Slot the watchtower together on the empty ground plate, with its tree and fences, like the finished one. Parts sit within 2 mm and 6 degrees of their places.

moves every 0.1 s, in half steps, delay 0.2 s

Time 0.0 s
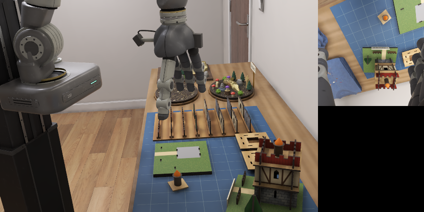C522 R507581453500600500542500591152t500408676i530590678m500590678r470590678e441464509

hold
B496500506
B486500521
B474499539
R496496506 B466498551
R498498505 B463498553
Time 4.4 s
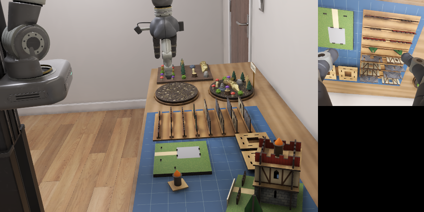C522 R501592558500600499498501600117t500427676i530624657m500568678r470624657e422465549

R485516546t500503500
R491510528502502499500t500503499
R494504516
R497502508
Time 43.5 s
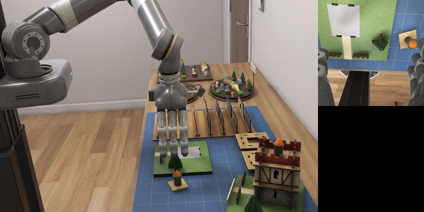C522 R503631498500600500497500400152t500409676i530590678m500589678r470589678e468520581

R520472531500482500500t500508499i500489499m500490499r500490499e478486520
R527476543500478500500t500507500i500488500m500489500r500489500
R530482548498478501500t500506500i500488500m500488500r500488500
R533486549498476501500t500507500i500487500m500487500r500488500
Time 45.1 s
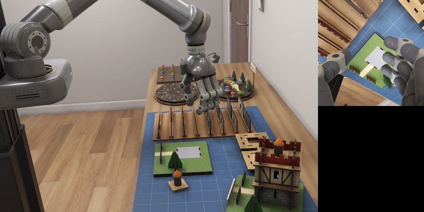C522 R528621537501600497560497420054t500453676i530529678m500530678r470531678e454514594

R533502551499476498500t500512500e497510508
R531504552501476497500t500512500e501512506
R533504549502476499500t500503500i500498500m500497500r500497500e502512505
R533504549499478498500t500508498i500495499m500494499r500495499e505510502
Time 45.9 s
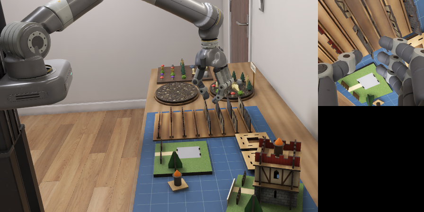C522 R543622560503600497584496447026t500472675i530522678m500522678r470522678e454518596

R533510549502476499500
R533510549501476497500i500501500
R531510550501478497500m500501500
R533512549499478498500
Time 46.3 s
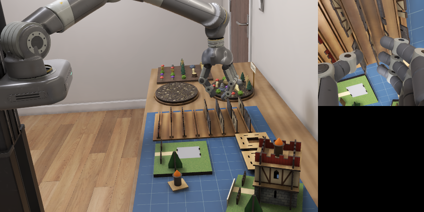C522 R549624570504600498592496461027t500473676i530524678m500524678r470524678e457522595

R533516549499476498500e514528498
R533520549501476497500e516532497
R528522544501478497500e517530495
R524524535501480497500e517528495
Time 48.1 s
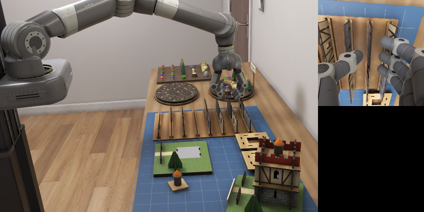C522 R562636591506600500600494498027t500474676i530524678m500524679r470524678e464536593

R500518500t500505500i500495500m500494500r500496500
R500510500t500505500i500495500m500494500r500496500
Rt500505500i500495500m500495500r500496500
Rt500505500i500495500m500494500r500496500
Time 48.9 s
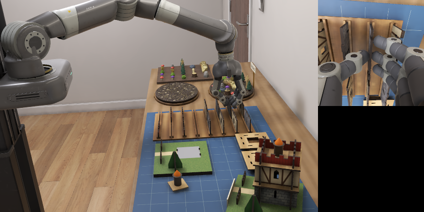C522 R562642590506600500600494498003t500484676i530512678m500511678r470515678e465539593

Rt500500499r500495500
R500498500t500506498i500497499m500497499r500499500
R500482500t500514494i500492497m500493498r500496498
R498464496t500521490i500488495m500489496r500493496
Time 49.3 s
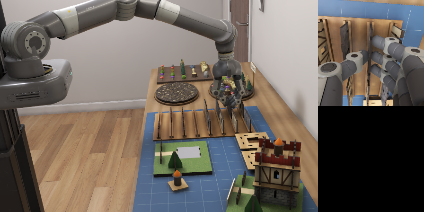C522 R562642590506600500600494498002t500485677i530510679m500510678r470510678e465539593

R491446484t500523489i500487494m500488495r500490495
R483436470501500497500t500521489m500488495r500489495e475448509
R470442448501500493500
R457458427500500489500
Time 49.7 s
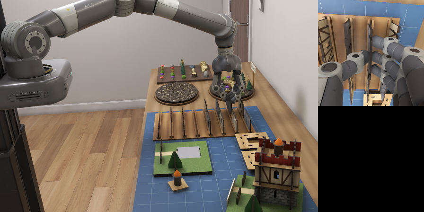C522 R562635589507600500600493498000t500487676i530508678m500509678r470510678e464533593

R450470417499500487500
R449478413497500488500
R449486413497500488500e469444494
R449490413499500487500e473448488
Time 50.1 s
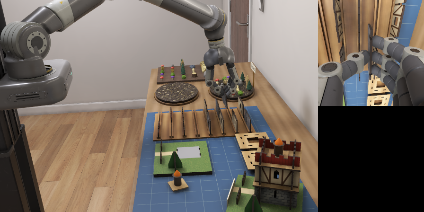C522 R554625574515599501599485498000t500488675i530508678m500509678r470510678e455517595

R450494411499502487500
R450498411500502489500
R449502413500500489500
R449506413499500487500e498454455
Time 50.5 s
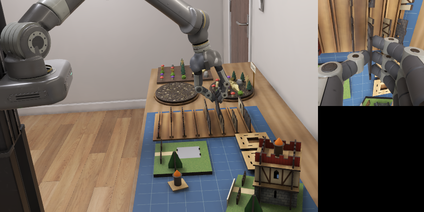C522 R542622555525597500597475498000t500488675i530508678m500509678r470510678e449504591

R449512413499500487500
R450520415497500488500
R452530416497500488500e522486451
R455538423500500489500e533510466
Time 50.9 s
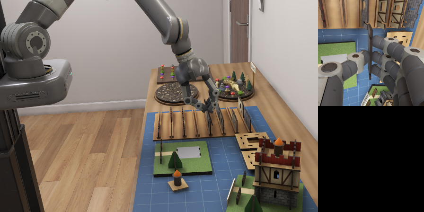C522 R531624535534594500594466498000t500488675i530508678m500509678r470510678e449493580

R465546441500500491500
R477550458
R486544473499500498500
R495534489
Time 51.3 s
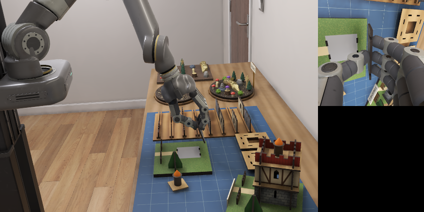C522 R523630520541591499591459497000t500488675i530508678m500509678r470510678e456494572

R497520499
R498510501
R500504500
hold
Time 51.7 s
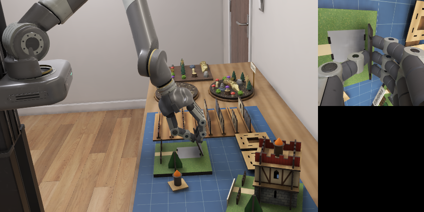C522 R520640515543590499590457498000t500488675i530508678m500509678r470510678e462501572

hold
R496504500500504500500t500520490i500489495r500488494
R491506500500506500500
R491506500
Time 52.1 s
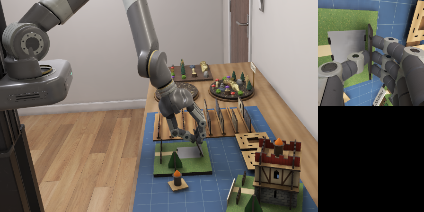C522 R520640515543590499590457498000t500488675i530508678m500509678r470510678e462502573

R494506501
R498504501502500504500
R505502502501500513500
R512500501500500520500
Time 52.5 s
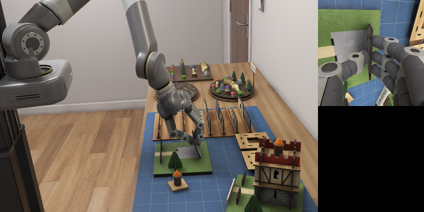C522 R519642515543590498590457495000t500488675i530508678m500509678r470509677e462503574

R515498500502500523500
R520500500501500528500e514510492
R522502499500500530500e519534513
R517502499499500529500e520536511
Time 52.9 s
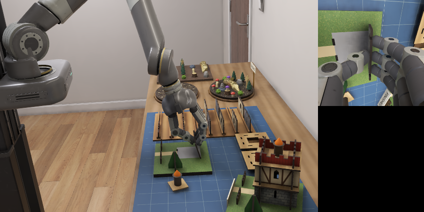C522 R520641516531595499595469495000t500488675i530508678m500509678r470509677e463500568

R510504498500502520500
R505506498500502511500
hold
hold
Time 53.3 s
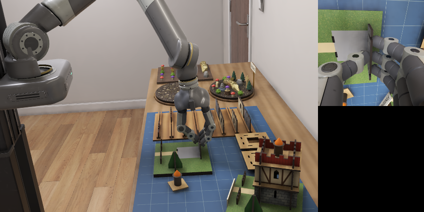C522 R524642515513599499599487495000t500488675i530508678m500509678r470509677e466506570

R500502500t500517492i500490496m500490496r500490496
R500500500t500507497i500496498m500496498r500496498
Rt500499500i500501500m500501500r500501500
R500498500t500498500i500502500m500502500r500502500
R500484500t500497500i500503500m500503500r500503500
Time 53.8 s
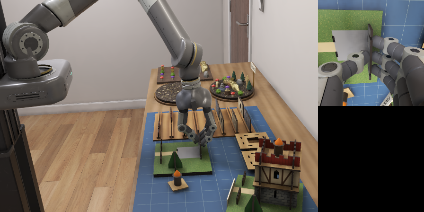C522 R524642515510599499599490494000t500487676i530509678m500509678r470510678e467507570

R502470504t500496500i500504500m500504500r500504500
R507460525t500489500i500512500m500511500r500510500
R516458552501498502500t500489500i500513500m500512500r500511500
R523466573m500510500
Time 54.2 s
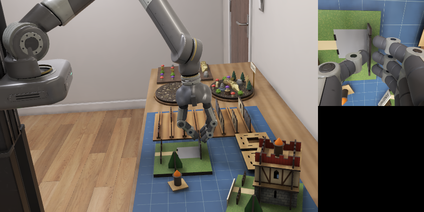C522 R524638515510599499599490494005t500484676i530511678m500512678r470513678e465505571

R527476582501498502500e474506546
R527486586502498504500
R529492586
R529498586501498502500
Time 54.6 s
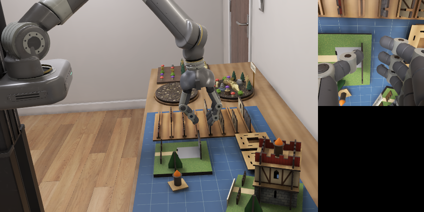C522 R529630532509600500600491496027t500474676i530524678m500524678r470524678e459503579

R527502586
R525508576501498502500e491530534
R520516561
R512522538
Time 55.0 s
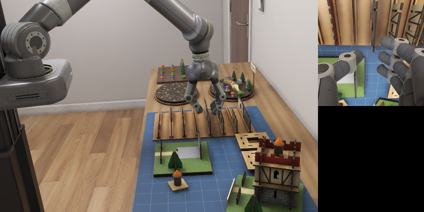C522 R535630552507600500600493497028t500473676i530524678m500524678r470524678e455507587

R505522517
R502516505
R501508502
R500504500
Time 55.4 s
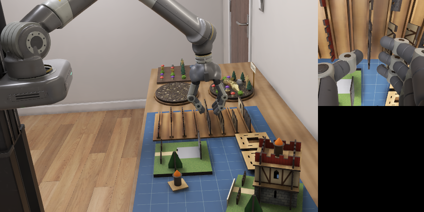C522 R538635559506600500600494497028t500473676i530524678m500524678r470524678e456513591

hold
hold
hold
R500510500t500505500i500495500m500495500r500496500
R498522501
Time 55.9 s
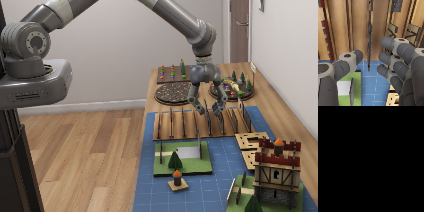C522 R538635559507600500600493497028t500473676i530524678m500524678r470524678e456514591

R498528501i500495500m500495500
R500526500t500505500i500495500m500494500r500496500
R500518500t500505500i500495500m500495500r500496500
R500508500t500505500i500495500m500494500r500496500
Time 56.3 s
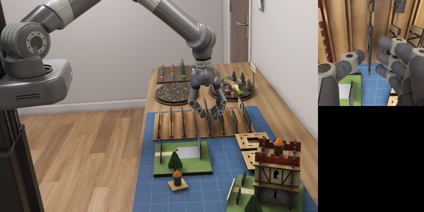C522 R537639559507600500600493497019t500477676i530520678m500520678r470521678e457516591

R500502500t500505500i500495500m500494500r500496500
Rt500505500i500495500m500494500r500496500
Rt500505500i500495500m500494500r500496500
Rt500505500i500495500m500494500r500496500
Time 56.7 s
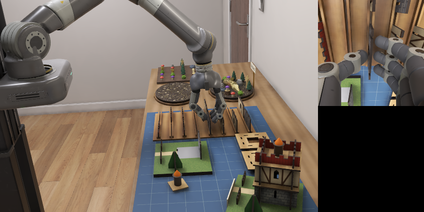C522 R538642559507600500600493497008t500482676i530515678m500514678r470516678e458517591

Rt500500501i500495500m500499500r500496501
Rt500499500r500496500
Ri500499499r500495500
R500498500t500506497i500497498m500495498r500498499
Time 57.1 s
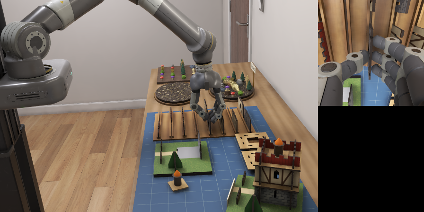C522 R538642559507600500600493497001t500486676i530510679m500510679r470512678e458517591

R500482500t500515494i500493497m500491497r500495498
R497462497499500498500t500522490i500489496m500488495r500492496
R487442486499500494500t500523489i500488495m500487494r500490495e470456500
R474432470499500487500e457438497
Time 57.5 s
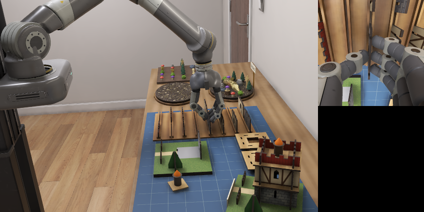C522 R538641559507600500600493497001t500485676i530509678m500509678r470509678e458516591

R456438449500500485500e454426485
R442456432500500485500
R434478424500500485500
R432492421498500486500
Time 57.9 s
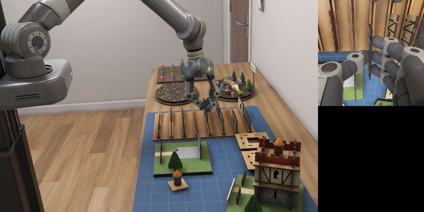C522 R532627553515599500599485497000t500487676i530508678m500508678r470509677e449503590

R432504421498500486500e489446441
R437514425500500485500e500456436
R442524432499500487500e512474442
R445530439500500489500e522504480
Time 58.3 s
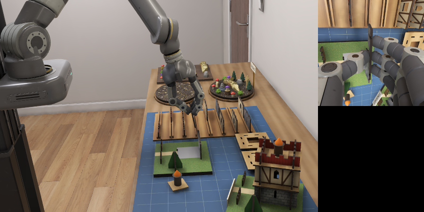C522 R518624535528596500596472498000t500487676i530508678m500508678r470509677e444488578

R452534447500500489500e533536516
R460542454497500488500e544556526
R470544461497500488500e549560522
R482538475499500492500e540554517
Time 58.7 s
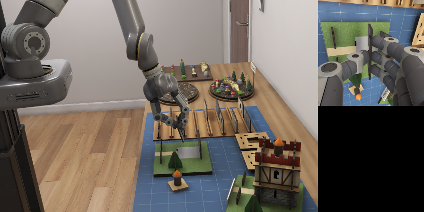C522 R506631521537593500593463497000t500487676i530508678m500508678r470509677e449488572

R493528490500500496500
R497518499
R500508500
hold
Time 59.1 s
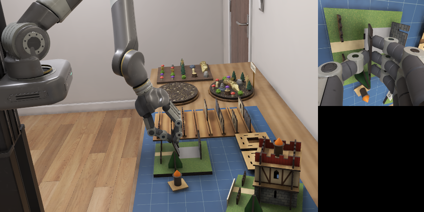C522 R501639516542591499591458497000t500487676i530508678m500508678r470509677e457499576

hold
hold
hold
R496504502502502499500
R492506501
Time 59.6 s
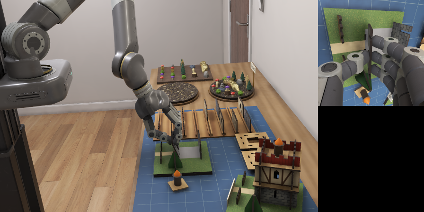C522 R501640516543590499590457497000t500487676i530508678m500508678r470509677e458500577

R491506500501502502500
R496506500
R500504500501500506500
R504502500501500513500
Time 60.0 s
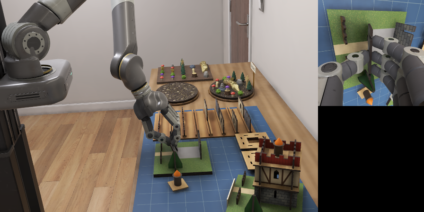C522 R500641516542591499591458496000t500487676i530508678m500508678r470509677e459501577

R511500500503500521500
R515500500501500528500
R520500500501500528500
R522500499501500528500e512510497
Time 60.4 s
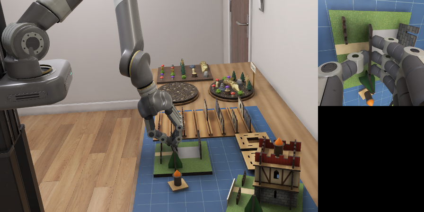C522 R501641516531595500595469495000t500487676i530508678m500508678r470509677e459498573

R517504499501500526500e515532520
R511506500500500520500e514526511
R506506499499500512500e511512500
R502504499500500504500
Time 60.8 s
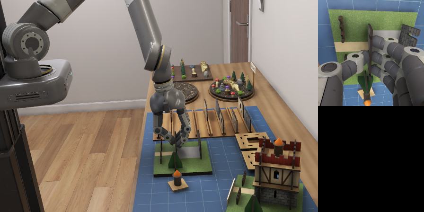C522 R505642516512599500599488495000t500487675i530508678m500508678r470509677e460499571

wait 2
R500502500t500514494i500493497m500491496r500493497
R500500500t500503498i500498499m500498499r500498499
Rt500499500i500501500m500501500r500501500
R500498500t500498500i500502500m500502500r500502500
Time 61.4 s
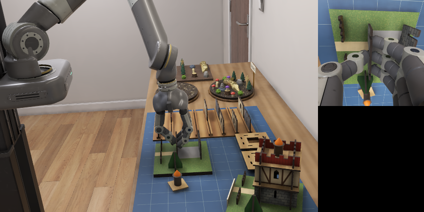C522 R505642516509600500599491495000t500487676i530508678m500508678r470509677e462500570

R500484500t500497500i500504500m500503500r500504500
R503466501t500495500i500507500m500507500r500505500
R516452512t500487500i500514500m500514500r500512501
R535448526t500490500
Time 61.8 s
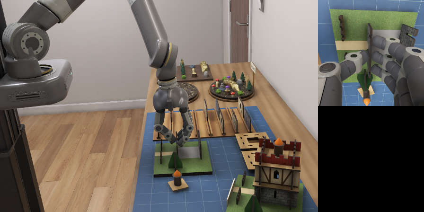C522 R505640515509600500599491495003t500484676i530510678m500511678r470512678e461499571

R560462541r500509500e486510532
R578478553499498503500e501530537
R585488559e509536531
R584492557e514538527
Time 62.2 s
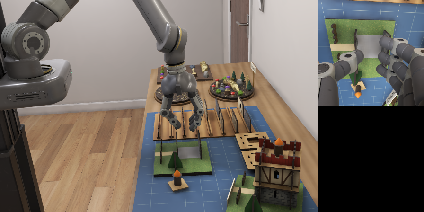C522 R515630522509600500600491496026t500474676i530524678m500524678r470523678e456496575

R582494558e516540521
R585498559e520544515
R585500559e523546512
R584500557500498500500e527548508
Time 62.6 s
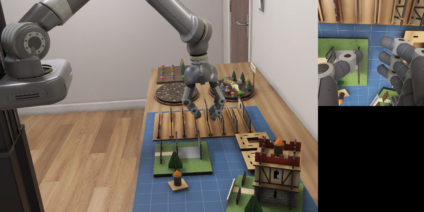C522 R531628534508600500600492496028t500473676i530524678m500525678r470525678e458505581

R582502558e529552502
R582506558e531554497
R584510557502500499500e534560492
R581512556
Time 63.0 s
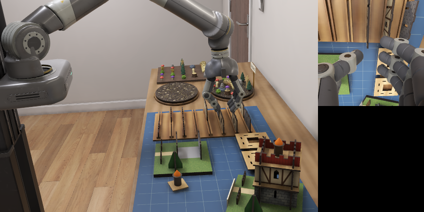C522 R550628547506600499600493497028t500473676i530524678m500525678r470525678e464516583

R572516549
R559518540501498497500
R540520526
R524520514
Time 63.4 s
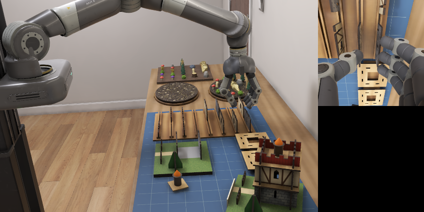C522 R569631561506600499600494497028t500473676i530524678m500525678r470525678e472530580

R510514507
R503508501
hold
hold
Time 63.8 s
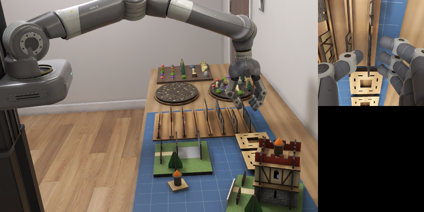C522 R574635564506600500600494498028t500473676i530524678m500525678r470525678e476537577

hold
R499512498t500504500i500495500m500495500r500496500
R499524498t500505500m500494500
R501528497t500505500i500495500r500496500
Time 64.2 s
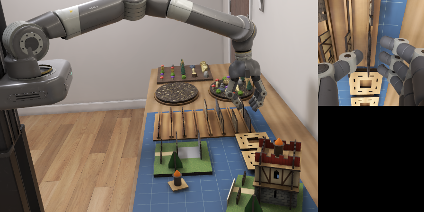C522 R574635564507600500600493498028t500473676i530524678m500525678r470525678e476537577

R500524500t500505500i500494500m500494500r500496500
R500518500t500505500i500495500m500494500r500496500
R500510500t500505500i500494500m500494500r500496500
Rt500505500i500494499m500494499r500496500
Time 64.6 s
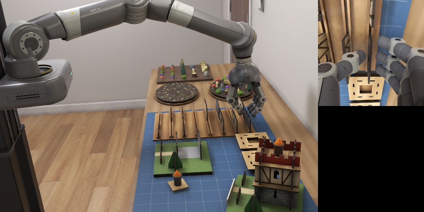C522 R574641563507600500600493497017t500478676i530519678m500519679r470520678e476540577

Rt500505500i500494499m500494499r500496500
Rt500505500i500495500m500494500r500496500
Rt500505500i500496500m500495500r500496500
Rt500499500i500496500m500501500r500496500
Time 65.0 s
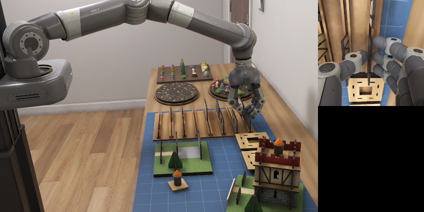C522 R574642563507600500600493498005t500484676i530512678m500512678r470516678e477541577

Rt500499500i500501500m500501499r500495500
Rr500495500
R500498500i500501500r500495500
R500484500500502500500t500509496i500494498m500496498r500498498
